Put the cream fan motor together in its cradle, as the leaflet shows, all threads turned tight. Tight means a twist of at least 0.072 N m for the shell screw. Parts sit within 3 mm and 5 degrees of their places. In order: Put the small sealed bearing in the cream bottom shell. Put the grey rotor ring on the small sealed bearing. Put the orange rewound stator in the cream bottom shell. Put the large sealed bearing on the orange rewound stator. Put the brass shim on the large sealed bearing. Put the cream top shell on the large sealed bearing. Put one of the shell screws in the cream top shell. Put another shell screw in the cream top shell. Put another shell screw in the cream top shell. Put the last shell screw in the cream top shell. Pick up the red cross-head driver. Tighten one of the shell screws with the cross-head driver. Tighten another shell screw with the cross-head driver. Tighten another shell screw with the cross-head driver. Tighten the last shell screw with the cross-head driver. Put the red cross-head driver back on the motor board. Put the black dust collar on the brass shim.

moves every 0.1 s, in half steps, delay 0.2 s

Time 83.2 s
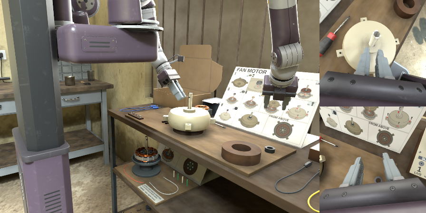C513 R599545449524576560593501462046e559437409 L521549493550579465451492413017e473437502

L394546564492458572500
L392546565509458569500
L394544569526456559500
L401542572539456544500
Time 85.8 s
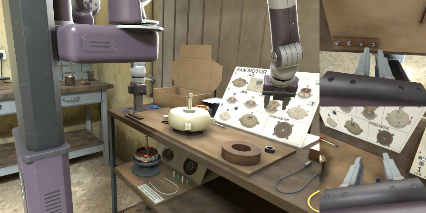C513 R599545449524577560592500462046e559437409 L474573526500600500547501412017e468446519

L500518500
L497512499500500500500
L498504501
hold
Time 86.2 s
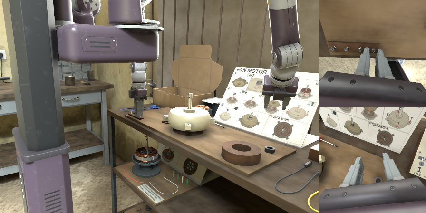C513 R599545449524577560593500462046e559437409 L475578527500600500547500412017e468451520

hold
L497498499500500500483
hold
hold
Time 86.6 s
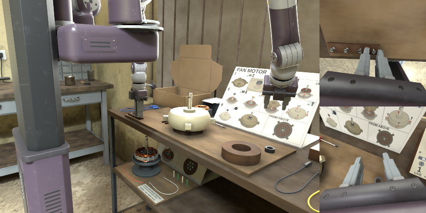C513 R599545449524577560593501462046e559437409 L475579527500600500547500412017e469452520

hold
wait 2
L499482498
L500466496
L504464488500504500500
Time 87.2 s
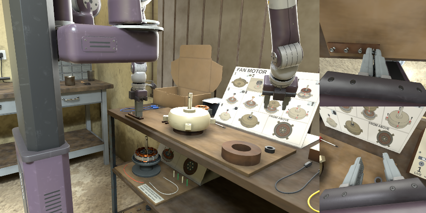C513 R599545449524577560593500462046e559437409 L475579527500600500547500412008e469452521

L514468477500512500500
L531470458500522500500
L547468439500532500500
L558464423497540499500
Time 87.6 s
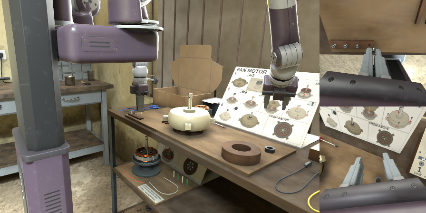C513 R599545449524577560593500462046e559437409 L476572525500600500544500410008e470445518

L563462415497544499500
L566462413497544499500
L565462414497544499500
L557468424497540499500
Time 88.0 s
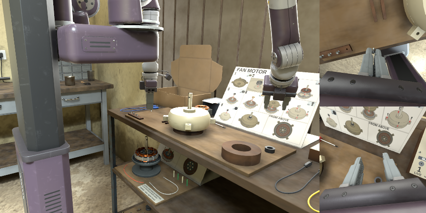C513 R599545449524577560592501462046e559437409 L489565510500600501517501402008e481437505

L549478438497534499500
L531504462499520498500
L514526484499508498500
L503522498
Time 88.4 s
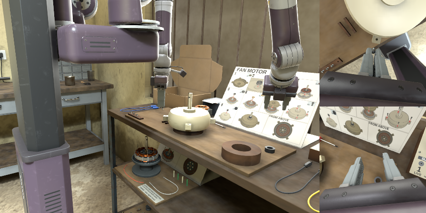C513 R599545449524577560592501462046e559437410 L503558493500600500486500401008e493431491

hold
hold
hold
L502506499
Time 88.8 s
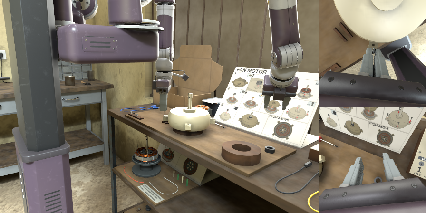C513 R599545449524577560593500462046e559437410 L504562492500600500485500401008e494435489

L507512500
L505514501
L501510502
L498508501
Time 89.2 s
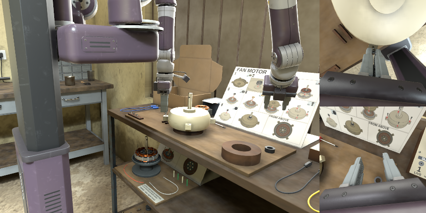C513 R599545449524577560592501462046e559437409 L505564492500600500485500401008e496436489

L498508501
L496508500
L496508500
hold
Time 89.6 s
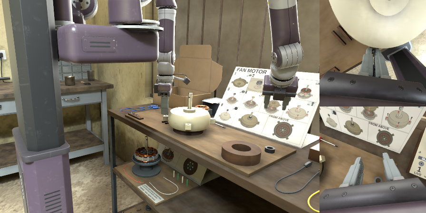C513 R599545449524577560592501462046e559437409 L505565492500600500485500401008e496438490

hold
L496506500
L496504500
hold
